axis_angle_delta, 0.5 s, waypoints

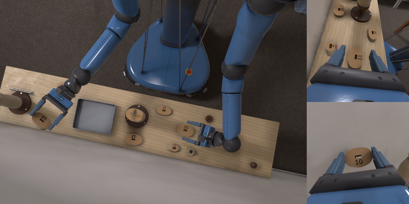R 552 -436 319, 88 -46 9, -47 -85 24, 76. L 479 147 72, -7 -76 -64, -100 9 0, 70. Base. Camera 490 -17 1389, -8 -2 -100, -20 98 0

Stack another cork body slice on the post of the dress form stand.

right position: 0.0 7.6 4.7; rotation: 0.93 0.08 -0.36 11.5; gripper: 6.0
left position: 0.0 0.0 0.0
base: 0.0 0.0 0.0
